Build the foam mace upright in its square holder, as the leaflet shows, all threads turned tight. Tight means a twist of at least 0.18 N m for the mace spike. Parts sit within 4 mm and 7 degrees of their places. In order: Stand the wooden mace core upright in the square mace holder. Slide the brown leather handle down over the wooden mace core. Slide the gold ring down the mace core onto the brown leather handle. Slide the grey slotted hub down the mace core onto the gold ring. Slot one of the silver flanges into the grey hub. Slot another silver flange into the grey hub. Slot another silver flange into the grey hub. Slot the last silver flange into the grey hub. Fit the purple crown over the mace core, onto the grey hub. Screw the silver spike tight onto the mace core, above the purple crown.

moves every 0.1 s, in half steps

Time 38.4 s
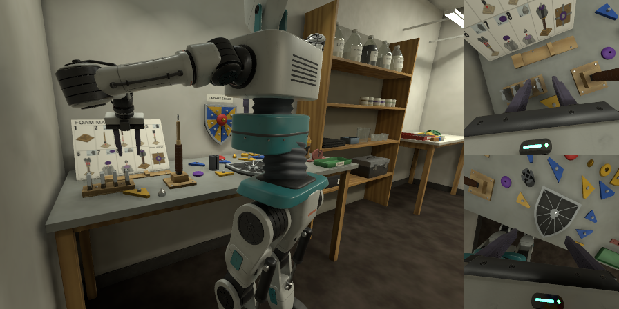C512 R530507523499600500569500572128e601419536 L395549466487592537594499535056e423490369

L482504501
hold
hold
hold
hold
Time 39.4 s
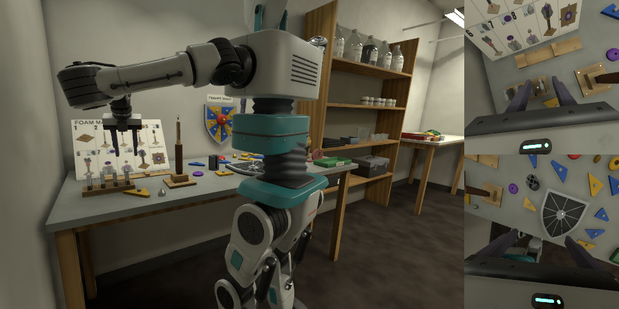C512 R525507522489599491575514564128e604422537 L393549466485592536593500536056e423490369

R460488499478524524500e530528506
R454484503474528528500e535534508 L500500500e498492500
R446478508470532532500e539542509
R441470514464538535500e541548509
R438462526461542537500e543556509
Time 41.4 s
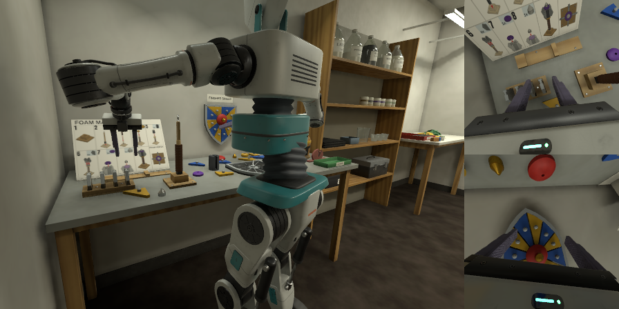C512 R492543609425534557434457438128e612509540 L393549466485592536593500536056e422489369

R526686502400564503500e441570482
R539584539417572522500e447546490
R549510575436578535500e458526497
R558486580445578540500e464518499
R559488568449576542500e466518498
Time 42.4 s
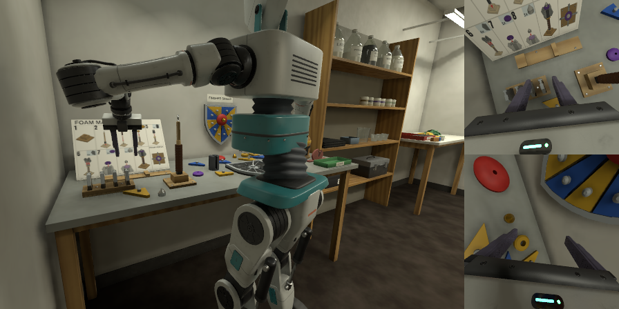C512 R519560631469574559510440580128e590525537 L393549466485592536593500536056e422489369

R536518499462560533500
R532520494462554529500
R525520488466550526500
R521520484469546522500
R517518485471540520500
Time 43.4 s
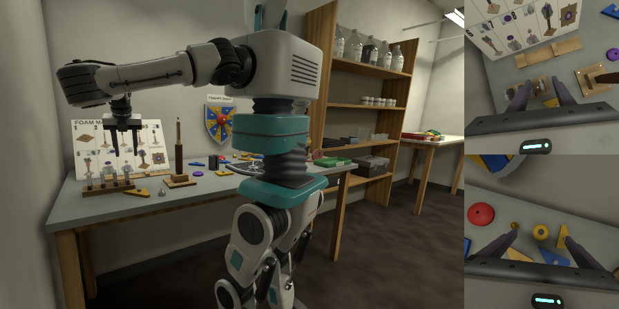C512 R528569625474590536579498561128e580527536 L393549466485592536593500536056e422489369

R500504494494508504500
R500502496
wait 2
R500500500500500500460
R500500500500500500460
R500500500500500500460
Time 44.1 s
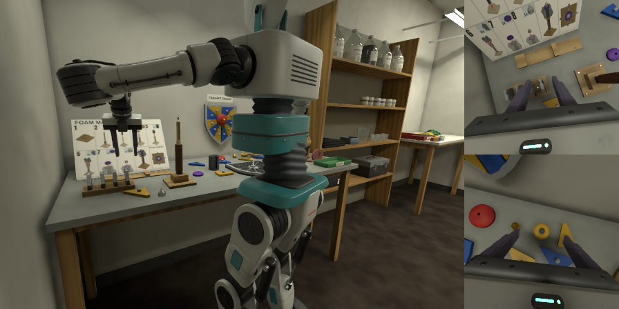C512 R528569624474590535581500559107e579528536 L393549466485592536593500536056e422489369

R500500500500500500460
R500500500500500500476
hold
hold
hold
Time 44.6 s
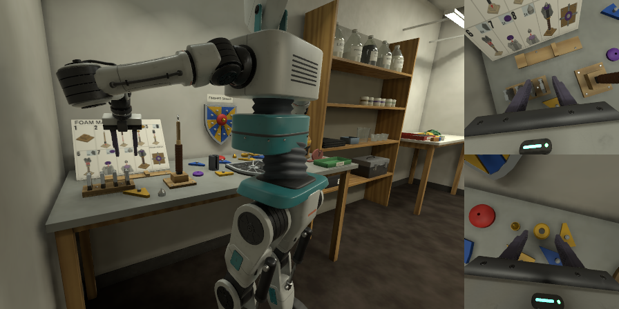C512 R528569624474590535581500559072e579528536 L393549466485592536593500536056e422489369

R498506504
R495522508500498500500
R491538513
R489544517
R491540517500500498500
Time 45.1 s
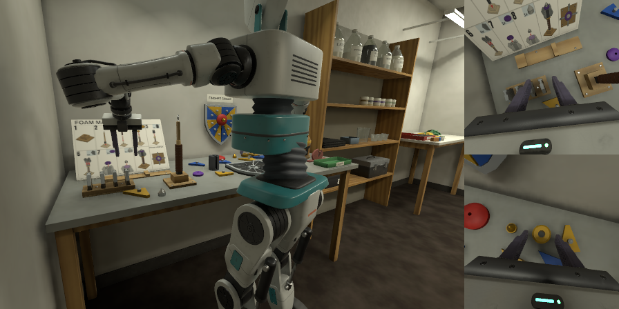C512 R526578627474590535580500560072e577527536 L393549466485592536593500536056e422489369

R493532513
R494522506
R496510504
hold
hold
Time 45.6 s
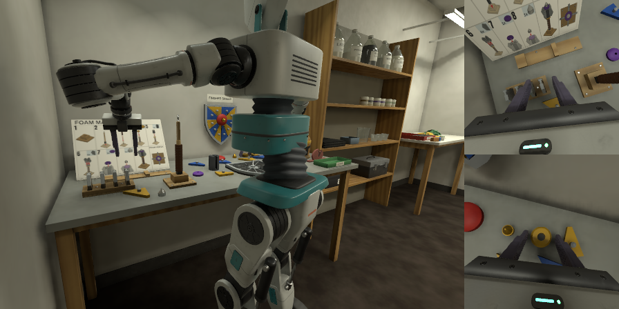C512 R525582629474590535580500560072e574526537 L393549466485592536593500536056e422489369

R500500500502500500496
hold
R500500500500500500500
hold
hold
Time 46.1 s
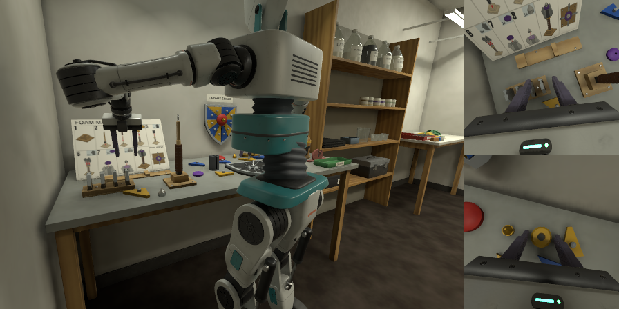C512 R525582629474590535580499560068e575526537 L393549466485592536593500536056e422489369

R500498500500500500496
hold
R500500500500500500496
hold
R500500500500500500496
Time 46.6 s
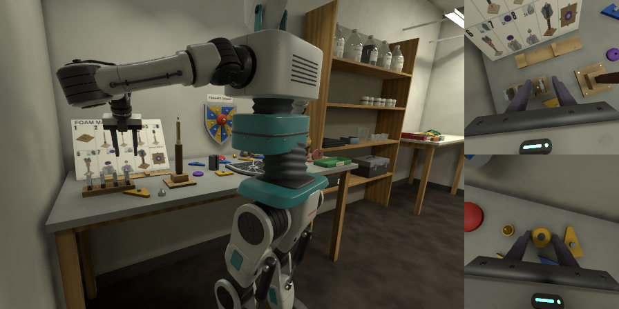C512 R525581629474590535580499560060e575526537 L393549466485592536593500536056e422489369

hold
R500500500500500500496
hold
R500500500500500500496
hold
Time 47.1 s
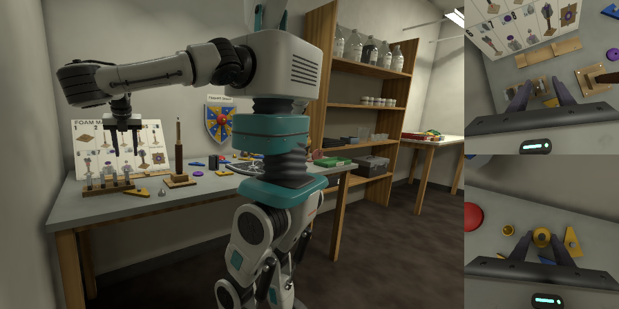C512 R525581629474590535580499560051e575526537 L393549466485592536593500536056e422489369

hold
R500500500500500500496
hold
hold
R500486500500498500496
R498464498500496500500
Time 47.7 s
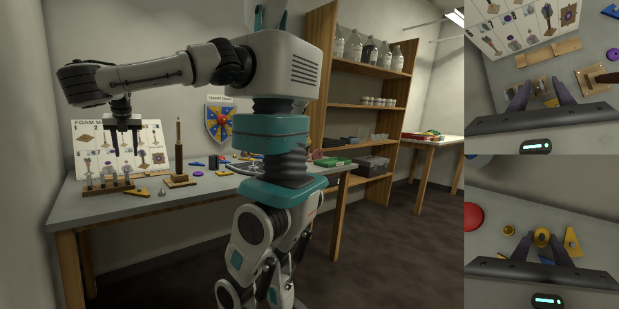C512 R525580629474590535580499560047e575526537 L393549466485592536593500536056e422489369

R491442485500490500500
R480426467500484500496
R468432444500480500500
R457446425498480500496
R450456415498480500500
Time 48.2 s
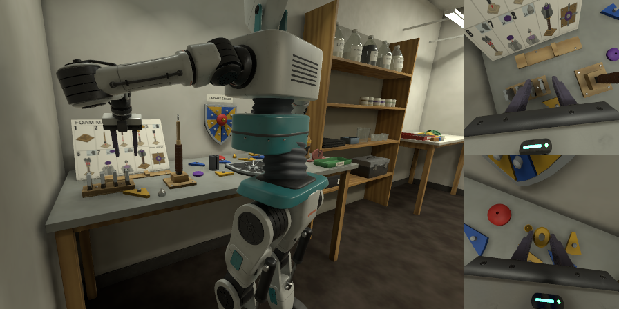C512 R519563617469590531570499571044e577527536 L393549466485592536593500536056e422489369

R448458411498480500496
R449460409498480500500
R448458411498480500496
R448458411498480500500
R448460411498480500500
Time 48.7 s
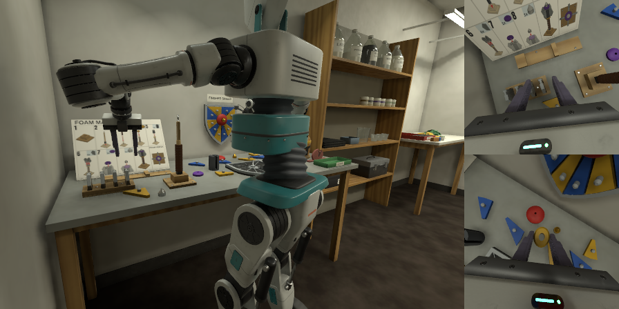C512 R505551593464590525556499583042e575531532 L393549466485592536593500536056e422489369

R450460411498478500496
R450458411498480500500
R450456413498480500500e483486515
R450456413498480500500e498470534
R450458413498480500496e499462542
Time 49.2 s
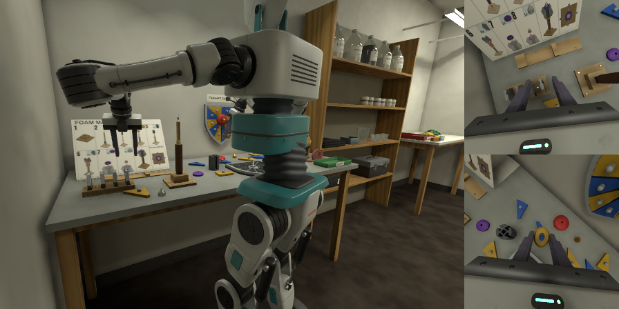C512 R491539569460590518539499592040e570528535 L393549466485592536593500536056e422489369

R450460413498480500500e489458543
R450458413498480500500e481454541
R452456411498480500500e473448540
R452458411498480502500e465444537
R450458413498480502500e460442533
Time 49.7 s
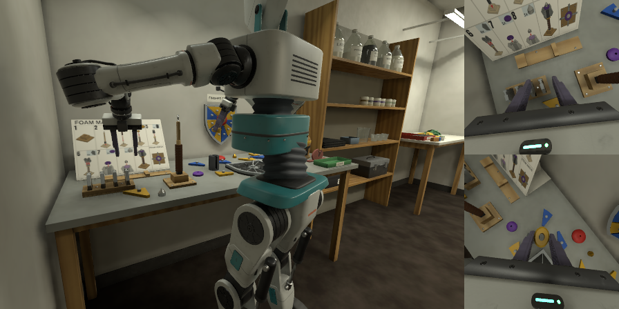C512 R478528544458590511522498598040e563515546 L393549466485592536593500536056e422489369

R450456413498480500500e450436528
R450456413498480500506e446430524
R450456411496480500500e443426518
R450456411496480500500e443422512
R450456413498480502500e440430500
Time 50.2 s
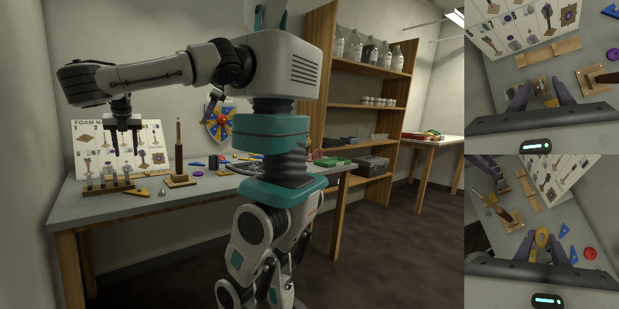C512 R464516520457590502503499600039e548495551 L393549466485592536593500536056e422489369

R452458413498480502500e431448483
R452458413498480500500
R450456413500480500500e425458463
R450456413500482502500e435440466
R454458415500482502500e441446462
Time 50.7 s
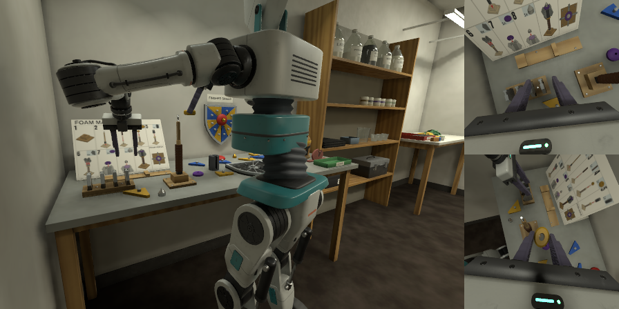C512 R451504496458590494484499599039e528480543 L393549466485592536593500536056e422489369

R459466425498482502500e449464460
R463476434498484500500e457476461
R477496458e474494474
R488516479500496502500
R496518494
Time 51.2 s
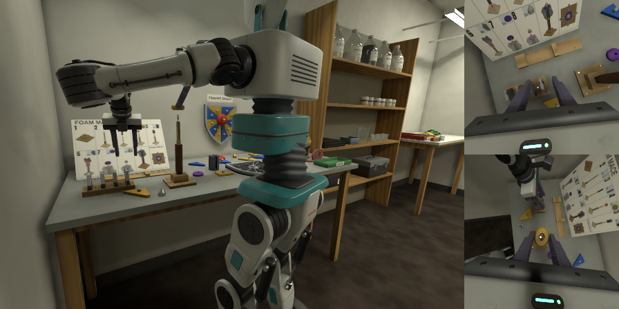C512 R443500481458590489473499596039e518475535 L393549466485592536593500536056e422489369

hold
hold
hold
R500518500
R500538500
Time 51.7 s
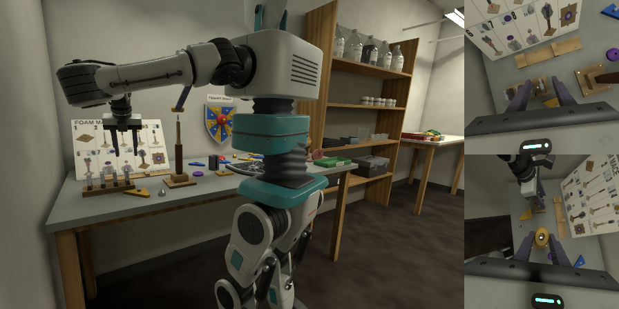C512 R443502481458590489473499596039e519477535 L393549466485592536593500536056e422489369

R500542500
R500538500502500500500
R500528500
R500518500
R500514502
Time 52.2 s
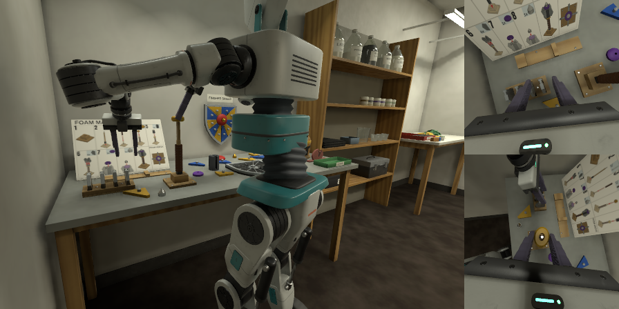C512 R443512481458590490473498596039e520482536 L393549466485592536593500536056e422489369

R500512500
R502512500
R502510500500500498506
R500502500500500500506
R500498500500500500506
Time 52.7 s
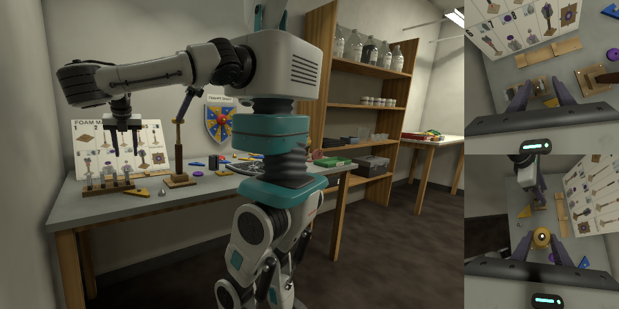C512 R443514481458590489473499596047e521483536 L393549466485592536593500536056e422489369

R500498500500500500506
R500498500500500500506
R500500500500500500506
R500500500500500500506
hold
R500500500500500500506
hold
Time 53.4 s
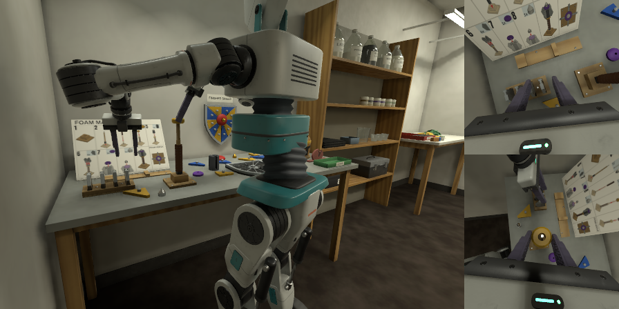C512 R443514481458590489473499596053e521483536 L393549466485592536593500536056e422489369

R500508500
R500526500
R500544500
R500556500500500500506
R500562500
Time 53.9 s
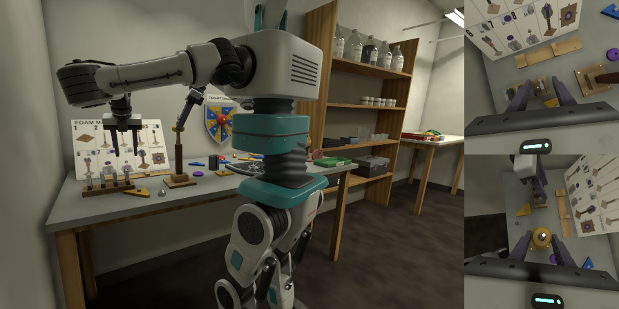C512 R443524481458590489473499596053e522488536 L393549466485592536593500536056e422489369

R500562500
R500554500
R500542502
R500532500
R500522500
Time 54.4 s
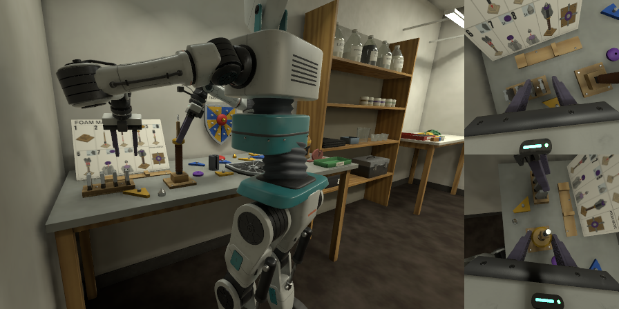C512 R443536481458590489473499596053e525496536 L393549466485592536593500536056e422489369

R500512500
hold
hold
R500506502500500500524
hold
hold
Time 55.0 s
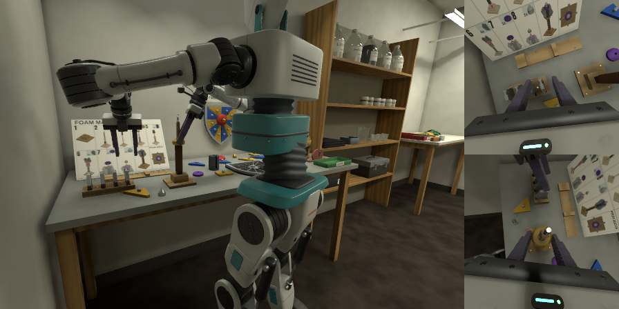C512 R443537481457590489473499596053e526496536 L393549466485592536593500536056e422489369

hold
hold
hold
R504496500
R514488503
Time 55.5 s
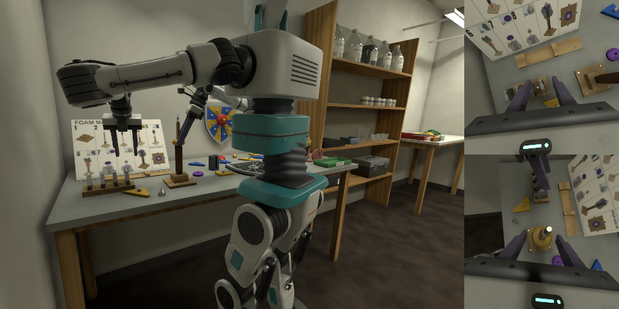C512 R443537481458590489473499596077e526497536 L393549466485592536593500536056e422489369

R529478508
R545472519500504500500
R558472530500508500500
R562492552500510500500
R557516570500512498500
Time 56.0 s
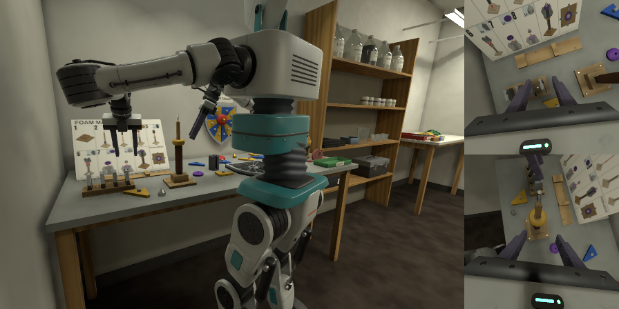C512 R457532490457590492479498598077e536496544 L393549466485592536593500536056e422489369

R552534581500512498500e583510542
R546540583500512500500
R544542583500510500500
R544542583500510498500
R544544583500512498500
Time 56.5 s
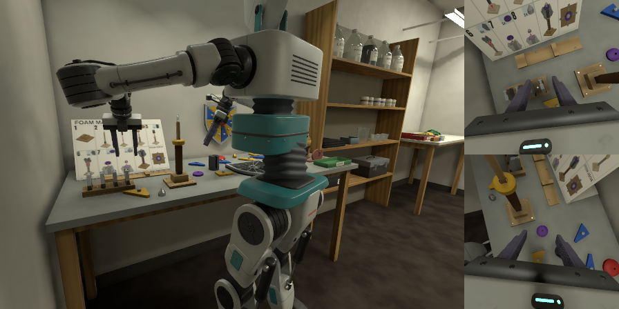C512 R470544514456590496490499599077e560499553 L393549466486592536593500536056e422489369

R544544583500512500500
R544542581500510500500
R544540579500510500500
R537534570500510500500
R530528558500508500500
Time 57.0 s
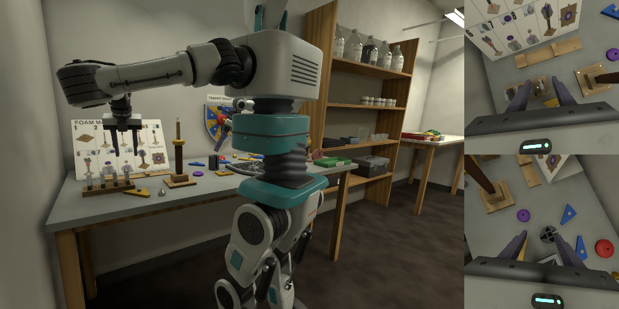C512 R481554534456590500499500600077e582500555 L393549466485592536593500536056e422489369

R523522540500506500500
R514514529500504500500
R507508516
hold
hold
hold
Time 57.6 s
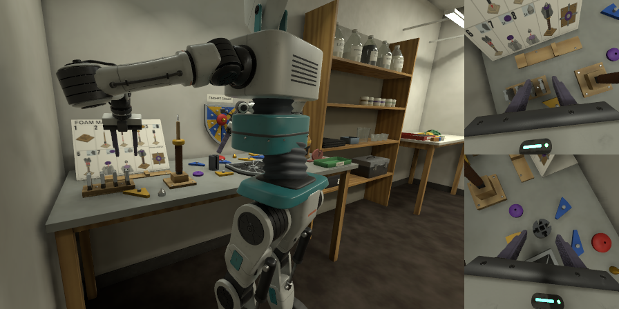C512 R484557540456590501502500600077e587499555 L393549466485592536593500536056e422489369

R492516499
R482534499
R476546502
R474550500e475518494
R476548500
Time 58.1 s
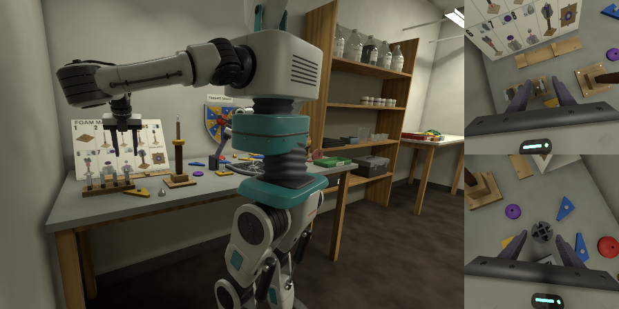C512 R479566540456590501501500600077e583503553 L393549466485592536593500536056e422489369

R480542501
R484534501
R488526499
hold
R498502500
